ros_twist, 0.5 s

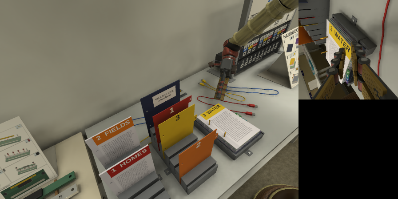R 622 118 92, -35 73 -58, 19 -55 -81, 12. Base. Camera 304 688 630, 67 -36 -65, -58 -80 -15

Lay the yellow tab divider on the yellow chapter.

twist: {linear: {x: -0.029, y: 0.084, z: 0.125}, angular: {x: 0.10, y: -0.60, z: 0.21}}
gripper: {position: 0.012}
cmd_vel: {linear: {x: 0.000, y: 0.000}, angular: {z: 0.000}}
